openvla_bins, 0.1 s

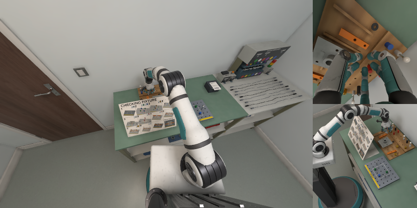R -72 -124 1039, -5 49 87, 6 -87 49, 30, tips 0 -23 146, 22 -7 147, 14 19 147, -13 18 147, -22 -7 147. Base. Camera 860, 0 -59 -81

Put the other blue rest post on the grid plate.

113 124 133 128 126 125 48 128 128 128 128 128 128 128 128 128 128 128 128 128 128 128 128 128 128
